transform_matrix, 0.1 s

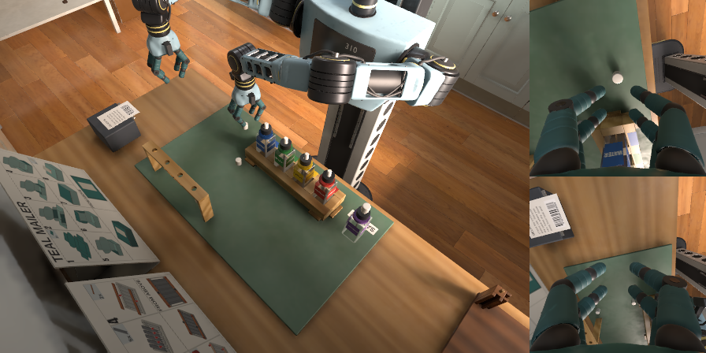R 433 -363 1025, 0 0 -100, -98 21 0, 30, tips 18 -23 131, 19 23 131, -19 23 131, -19 -23 131. L 301 -181 881, -1 1 -100, -97 25 1, 32, tips 19 24 131, 19 -24 131, -19 -24 131, -19 24 131. Base. Camera 803 404 1659, -40 -40 -83, -71 70 1
right matrix: -0.206 -0.978 -0.003 0.433 -0.978 0.206 0.000 -0.363 0.001 0.003 -1.000 1.025; gripper: 0.030; thumb: 0.018 -0.023 0.131; index: 0.019 0.023 0.131; middle: -0.019 0.023 0.131; ring: -0.019 -0.023 0.131
left matrix: -0.252 -0.968 -0.006 0.301 -0.968 0.252 0.011 -0.181 -0.010 0.009 -1.000 0.881; gripper: 0.032; thumb: 0.019 0.024 0.131; index: 0.019 -0.024 0.131; middle: -0.019 -0.024 0.131; ring: -0.019 0.024 0.131
base: 0.000 0.000 0.000

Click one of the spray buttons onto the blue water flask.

right matrix: -0.207 -0.978 -0.003 0.433 -0.978 0.207 0.000 -0.364 0.001 0.003 -1.000 1.025; index: 0.019 0.024 0.131
left matrix: -0.252 -0.968 -0.002 0.301 -0.968 0.252 0.005 -0.181 -0.005 0.003 -1.000 0.872
